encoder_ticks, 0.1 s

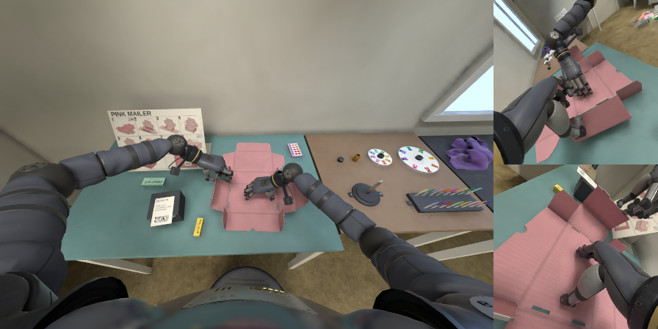R joints 29 23 -49 84 67 -64 -56, 466 -43 816, 1 2 -100, 3 100 3, 96, tips 15 -8 122, 21 106 124, 4 104 125, -12 107 121, -27 103 103. L joints 66 45 -90 85 125 -51 -73, 489 122 920, -9 -19 -98, 0 98 -19, 28, tips 16 -17 106, 16 -78 107, 6 -44 74, -10 -40 66, -22 -39 60. Torso joints 793. Base. Head 2 52. Camera 122 2 1498, 62 2 -79, 3 -100 0
2383,2315,1493,3001,2816,1320,1413,96,15,-8,122,21,106,124,4,104,125,-12,107,121,-27,103,103,2797,2560,1022,3012,3467,1470,1221,28,16,-17,106,16,-78,107,6,-44,74,-10,-40,66,-22,-39,60,793,0,0,2048,2070,2639

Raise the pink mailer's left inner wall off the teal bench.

2384,2308,1483,2981,2807,1316,1412,96,16,-8,122,21,106,124,4,111,125,-12,107,121,-28,105,102,2805,2525,1018,3017,3441,1492,1265,28,15,-18,106,16,-77,107,6,-43,74,-10,-40,66,-21,-38,59,792,0,0,2048,2069,2638
